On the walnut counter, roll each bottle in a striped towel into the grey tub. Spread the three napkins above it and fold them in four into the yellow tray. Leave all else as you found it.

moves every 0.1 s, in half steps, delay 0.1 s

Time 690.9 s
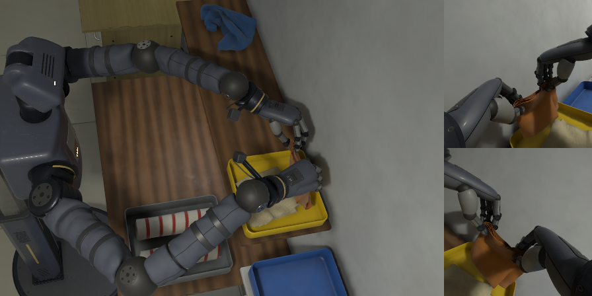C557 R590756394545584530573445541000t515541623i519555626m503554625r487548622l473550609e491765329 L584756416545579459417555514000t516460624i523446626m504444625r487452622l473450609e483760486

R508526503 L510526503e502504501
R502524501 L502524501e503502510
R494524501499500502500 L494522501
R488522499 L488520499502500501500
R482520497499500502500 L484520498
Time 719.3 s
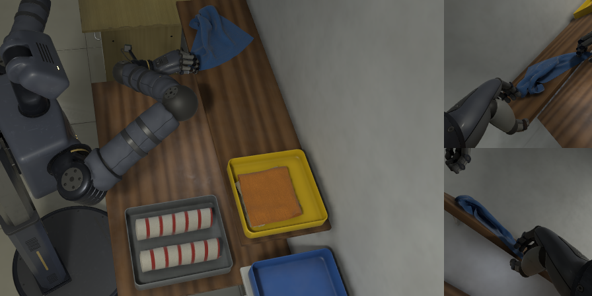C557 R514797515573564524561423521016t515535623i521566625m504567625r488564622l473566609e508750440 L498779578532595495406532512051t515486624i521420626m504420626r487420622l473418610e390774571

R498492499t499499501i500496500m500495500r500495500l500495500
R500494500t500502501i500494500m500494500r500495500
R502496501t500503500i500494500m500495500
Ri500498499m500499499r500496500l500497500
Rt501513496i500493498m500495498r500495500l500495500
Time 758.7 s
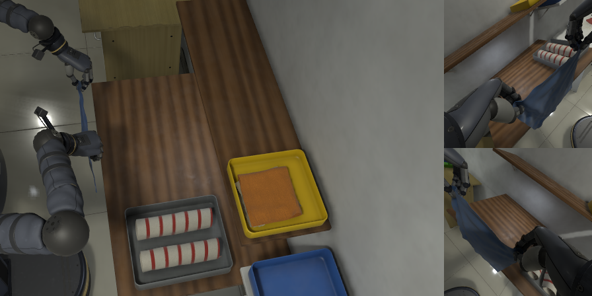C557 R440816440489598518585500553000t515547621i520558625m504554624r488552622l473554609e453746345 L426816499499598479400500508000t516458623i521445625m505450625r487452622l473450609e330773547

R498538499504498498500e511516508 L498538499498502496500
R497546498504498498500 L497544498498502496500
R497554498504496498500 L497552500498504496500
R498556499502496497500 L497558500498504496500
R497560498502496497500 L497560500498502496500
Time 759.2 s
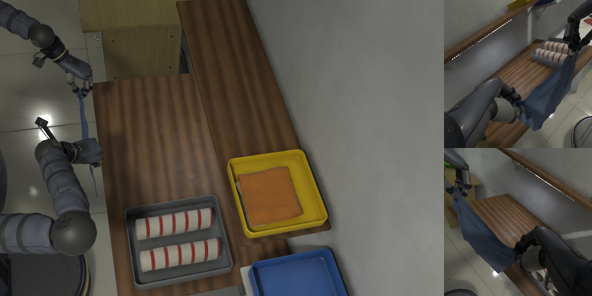C557 R440827440490597520583497555000t515547621i520558625m504554624r488552622l473554609e457754348 L425827499501597477401503510000t516458623i521445625m505450625r487452622l473450609e328770546

R497560498505498496500e522546511 L497558500498502496500
R497560498505498496500 L497558500498504496500
R497558498504496498500 L496558499498504496500
R498558499504496498500 L499558502501504496500
R503556500 L502556501500502497500
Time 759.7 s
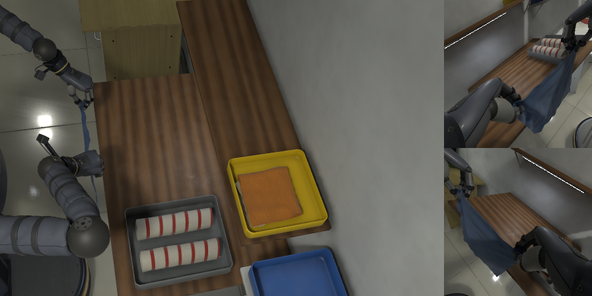C557 R439843439492597523581493558000t515547621i520558625m504554624r488552622l473554609e462768351 L425843499504597476401507513000t516458623i521445625m505450625r487452622l473450609e331773547

R507554500e510542510 L507554500
R513550502 L510550503
R519546504497500500500 L518546506502500501500
R524544505 L524542505503500502500
R528540506496502502500 L528540506502498504500
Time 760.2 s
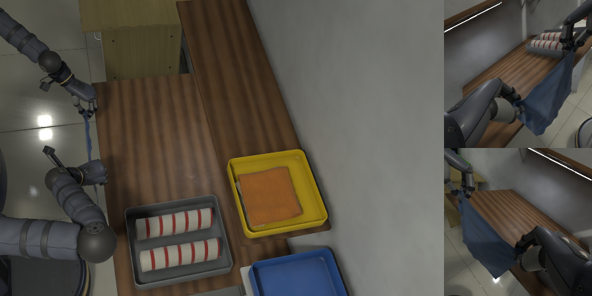C557 R443857440492597523581493558000t515547621i520558625m504554624r488552622l473554609e464778352 L428857500504597476401507514000t516458623i521445625m505450625r487452622l473450609e336785550

R530538507495502504500e502512511 L531538508504498505500
R531538508495502504500e503508510 L531538508504498505500
R531538508495502504500e502514511 L531536508504498505500
R531534508495504504500e503510510 L532536507502496507500
R534532508495504504500 L535534506502496507500
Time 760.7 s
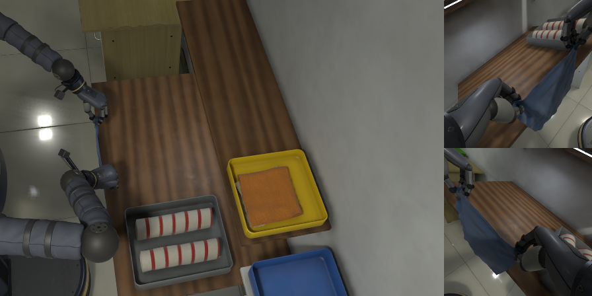C557 R450867442489598519582498557000t515547621i520558625m504554624r488552622l473554609e465782355 L436867502499598478401502512000t516458623i521445625m505450625r487452622l473450609e344800550

R537532507494502505500 L535530506502498507500
R538530509494502505500 L537528507504498508500
R537526510494502505500 L538526509504498508500
R537524510494502505500e501492523 L538524509504498508500
R538522509492502507500e500494520 L538522509504498508500
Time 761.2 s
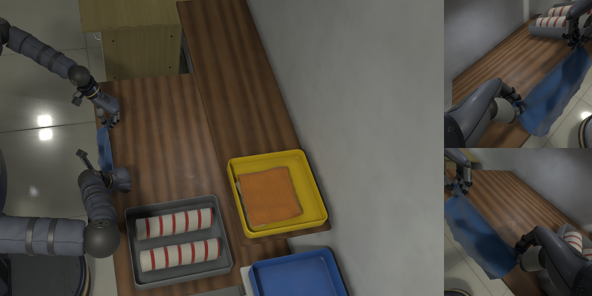C557 R460875444485598514584505555000t515548621i520558625m504554624r488552622l473554609e465783360 L445875504492598481401494510000t516458623i521445625m505450625r487452622l473450609e353813547

R540520510492502507500e500506513 L538522509504498508500
R540520510494502505500e500518513 L540520510504500508500
R540518510494502505500e500512513 L540516510504500508500
R538514509495502506500e500516510 L538514509501498508500
R540512510495500506500i500486495e501518506 L540512510501498508500
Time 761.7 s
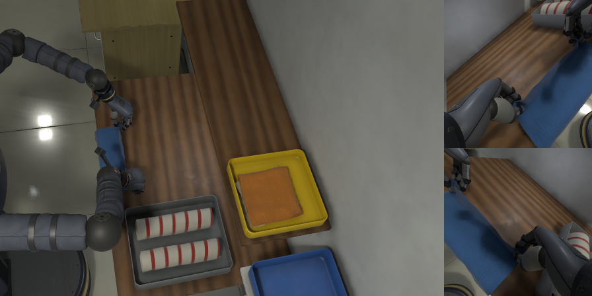C557 R470881447479597508584514553000t515548621i520558625m504554624r488552622l473554609e465786363 L456880507485597483401486509000t516458623i521445625m505450625r487452622l473450609e365821543

R540508510496500505500 L540508510502500507500
R540506510496500505500 L540506510501500506500
R540506510496500505500m500495498 L540506510501500506500
R542504511498500506500r500499500l499499500e499516512 L540506510501500506500
R540504510498500506500e499530504 L540504510501500506500
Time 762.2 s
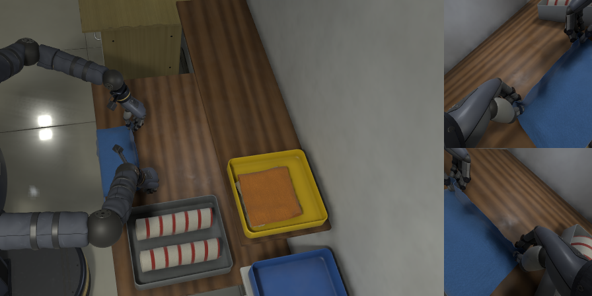C557 R481883450474596504583520552000t516547621i522557625m504553624r488552622l473554609e465788367 L466883509479596484402480508000t516458623i521445625m505450625r487452622l473450609e377825539

R541506508496500505500e498534503 L540504510501500506500
R541506508496500505500e497538508 L541504508502500507500
R540504510496500505500e497534515 L541504508502500507500
R540506510496500505500e495526521 L540506510501500506500
R540506510496500505500e494520528 L540504510501500506500
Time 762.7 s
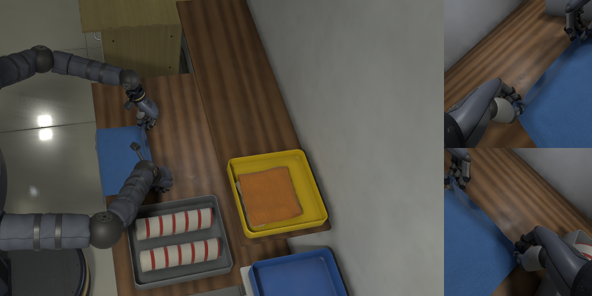C557 R490884452469595502582526552000t516548621i522557625m504553624r488551622l472553609e464796369 L476884512473595485404474508000t516458623i521445625m505450625r487452622l473450609e387826534

R540506510496502505500 L540504510501500506500
R540504510496502505500 L540504510501500506500
R538504509498500503500 L538504509
R537504507499500502500 L536504509500500503500
R532504507499500502500 L531504508500500503500
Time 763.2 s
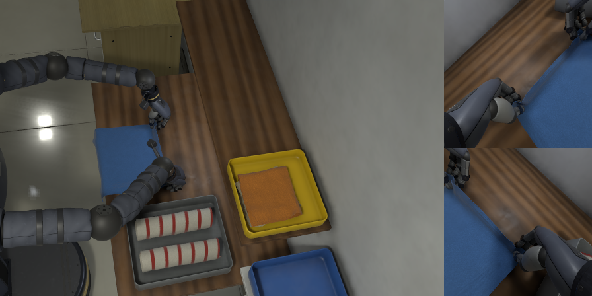C557 R502885455464593499580531550000t516548621i522557625m504553624r488551622l472553609e462803378 L487886514468594484405469508000t516458623i521445625m505450625r487452622l473450609e402825525

R527502507 L528500509
R521502505 L522502507
R518500503 L516500505
R513500502 L510500503
L507498500
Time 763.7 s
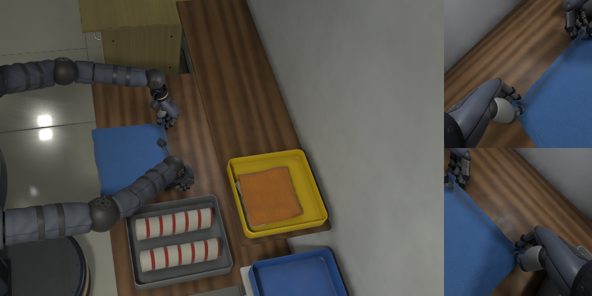C557 R508886456463593499580532550000t516548621i522557625m504553624r488551622l472553609e459807385 L493886516467593485406468508000t516458623i521445625m505451625r487452622l473450609e408823520

R502500501 L503500500
hold
R500500500
hold
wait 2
R503500500 L502500501
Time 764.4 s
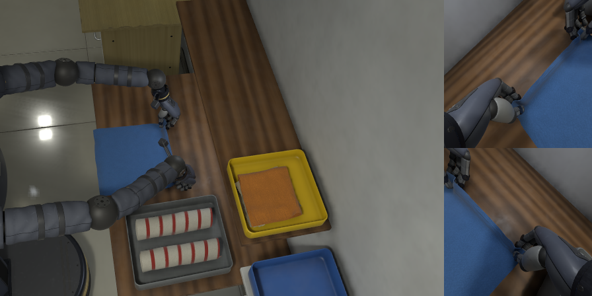C557 R509886456464593499580532550000t516548621i522557625m504553624r488551622l472553609e459807385 L494886516467593485406468508000t516458623i521445625m505451625r487452622l473450609e409823520

R504498501 L504498501
R503494502501500498500 L504492501498498499500
R503488502502500497500 L500488500501498496500
R498480499504502491500 L493480500502498491500
R490472497506502485500 L487472498501498486500
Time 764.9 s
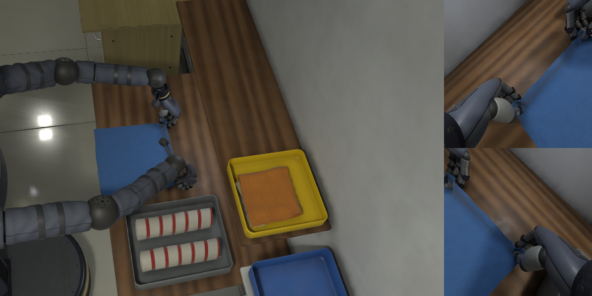C557 R510884457465594500581530550000t516548621i522557625m504553624r488551622l472553609e459806385 L494885516469594485405470507000t516458623i521445625m505451625r487452622l473450609e408822521

R478464493507502483500e523442442 L477464498500496480500
R469462492509504482500e521436451 L468462493501496478500
R460464490509504482500e515448449 L463464493501496478500
R457468491509504482500e509468447 L460468493500496480500
R457470491507504483500t502514493 L459470492500498480500
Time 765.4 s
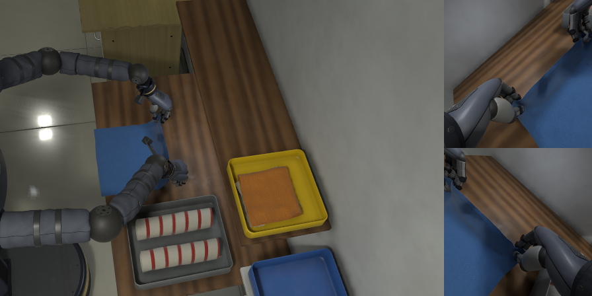C557 R502875455484598508586510549000t516547621i522557625m504553624r488551622l472553609e465792369 L487875515489598485401490503000t516458623i521445625m505451625r487452622l473450609e389824534

R456472490507504483500 L457474491501498481500e431490536
R453478490507502483500 L454478491501498481500
R451482489507502483500 L453482490499498482500
R451486489507502483500 L451486489499496482500
R451488489507502483500 L450488490500496483500
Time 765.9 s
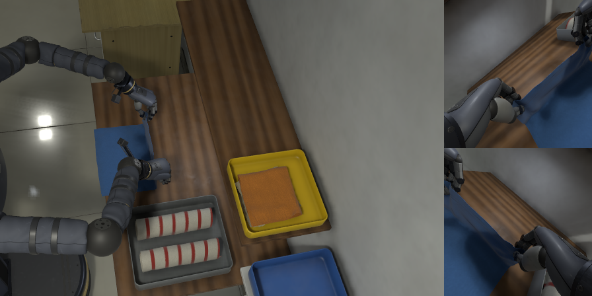C557 R490869452500599516588493547000t516547621i522557625m504553624r488551622l472553609e465790359 L475869512508599486400508500000t516458623i521445625m505450625r487452622l473450609e371822542

R450492490507502483500e499516482 L450492490501498481500
R448496489507504483500e499518482 L452496492501498481500
R448500489507502483500e498524486 L450500490500498483500
R448502489507502483500e497528490 L450502490500498483500
R450508488507502483500e496532495 L451506489501498481500
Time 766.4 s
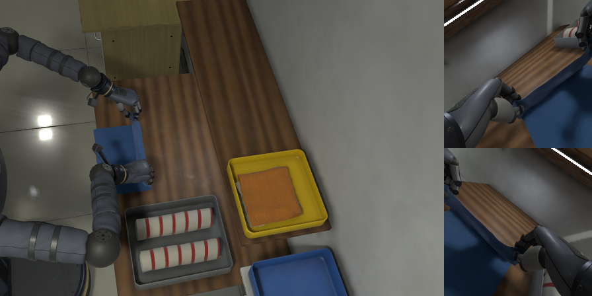C557 R477868450516596522586475544000t516547621i522557625m504553624r488551622l472553609e465796355 L463868510524596487403524498000t516458623i521445625m505450625r487452622l473450609e353818546

R451510489507502483500e496532502 L451510489501498481500
R451514489507502483500e494538508 L451514489500498483500
R450518490507502483500e493544510 L453518490501498481500
R453522490507502483500e489548514 L456522490500498480500
R456524490509504482500e488550516 L456524490500498480500
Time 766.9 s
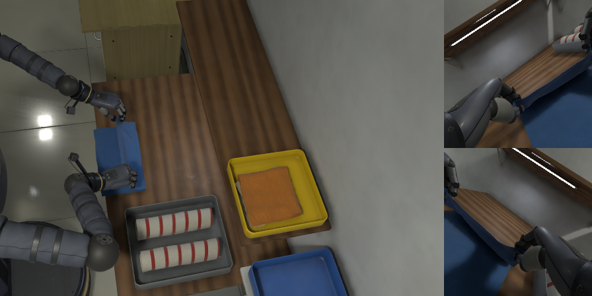C557 R465872447531591529582459540000t516547621i522557625m504553624r488551622l472553609e463807357 L451871507541590489409541497000t516457623i521445625m505450625r487452622l473450609e338818544

R456528490509502482500e486550519 L458528489503498480500
R457532491509502482500e482554521 L459534492503498480500
R462536491507502480500 L462538494501498478500
R466538492508502479500e472568511 L465540494501498478500
R472536494509502482500e467572501 L470538493503498480500
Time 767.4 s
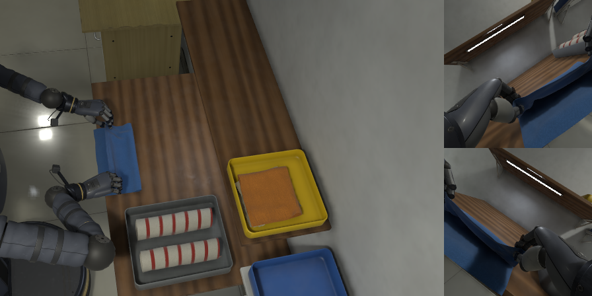C557 R455880445547581535574442535000t516547621i522557625m504553624r488551622l472553609e458822361 L441879505558581490419558496000t516457623i521445625m505450625r487452622l473450609e318836525

R478534493509502484500e466566492 L476534495503498482500
R485526497506502489500e472548491 L485524497501498488500
R490516497503500492500e479532492 L492516497499498492500
R496506499501500496500
R500502500
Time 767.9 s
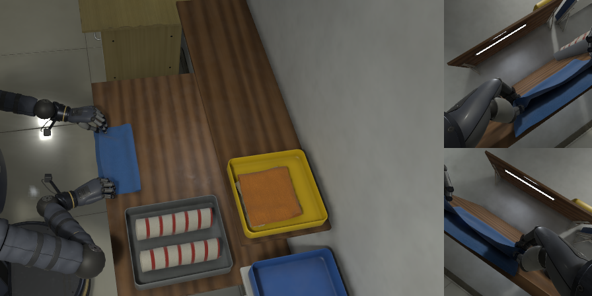C557 R451885444555574538568434531000t516547621i522557625m504553624r488551622l472553609e451833360 L438885504566574492425566495000t516457623i521445625m505450625r487452622l473450609e311846508

L500500500
hold
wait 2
R498500499e495506494
R498502499e491512488 L497500500
R496502499e490516487 L494502501
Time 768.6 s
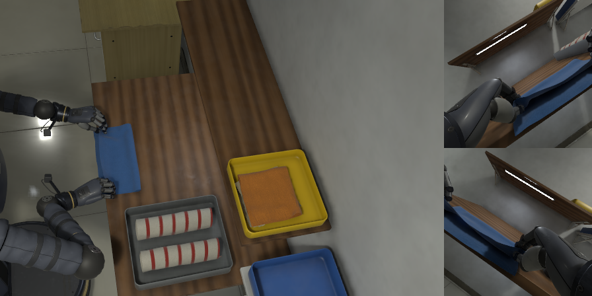C557 R451885444555574538568434531000t516547621i522557625m504553624r488551622l472553609e451834358 L437885504566574492425566495000t516457623i521445625m505450625r487452622l473450609e311845508

R494502498e490514490 L493502500501500498500
R492502497e492510494 L493502500
R494502498 L493502500
R494502498 L494502501
R496502499 L497502500500502500500
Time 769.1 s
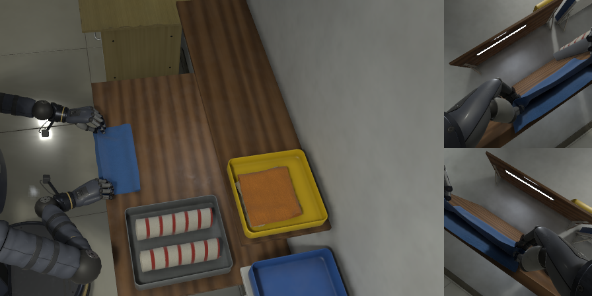C557 R449886444555574538568434531000t516547621i522557625m504553624r488551622l472553609e449836357 L436886504567574492426567495000t516457623i521445625m505450625r487452622l473450609e310846506

hold
hold
hold
R500498500t502512495i499488496m500497499r500501500 L500498500t502481491i500510496m500505497r500499500l499499500
R502496501t500502499i499494498m500502500r500505500l500504500 L500496500t500491496i500505498m500499499r500495500l499495500
R503494502t499490502i499501499m500506501r500508500l501506500 L503494500t499505500i500497500m500491500r500490500l499489500
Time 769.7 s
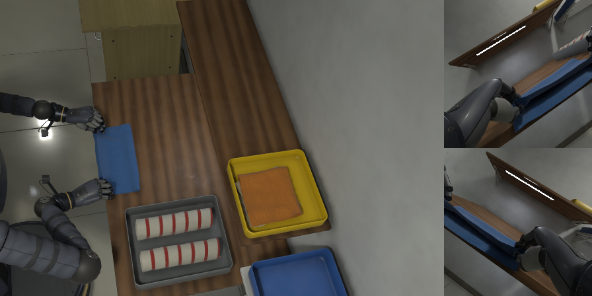C557 R449886444555574538568434531000t516547621i522557625m504553624r488553622l472554609e449836357 L436886504567574492426567496000t516457623i521445625m504450624r487451622l472449609e310845507

R505492504t499487503i499503500m500507501r500508500l500507500 L506494499t499508501i500497501m500492501r500490500l500491500
R506490502t500483503i500507500m500510501r500508500l500508500 L506494499t499514502i500492501m500487501r501492499l500491500
R506490502501500498500t500490502i500506501m500506501l500507500 L506494499t500508502i500495501m500494501r500494500
R503490502t500494500i500505500m500505500r500505500l500507500 L503492500t500507500i500494500m500494500r500493500l500493500
R500492500t500497500i500504500m500503500r500504500l500505500 L498494499t500502500i500497500m500498500l500496500
